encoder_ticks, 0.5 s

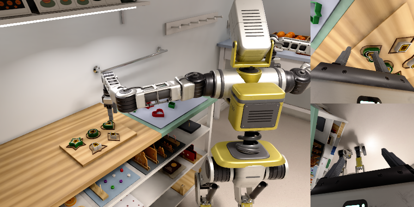R joints 113 61 -93 125 -71 98 -115, 336 -224 201, 0 0 -100, 0 -100 0, 110. L joints 100 111 -101 92 -94 89 -118, 232 618 69, 0 0 -100, -99 17 0, 65. Torso joints 351. Base. Camera -902 410 722, 88 -2 -47, -3 -100 -3
3332,2745,990,3472,1239,3157,739,110,3189,3308,898,3092,984,3057,703,65,351,0,0,2048

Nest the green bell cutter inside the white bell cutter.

3331,2745,990,3472,1239,3157,739,110,3159,3153,896,3108,1011,3031,758,65,351,0,0,2048
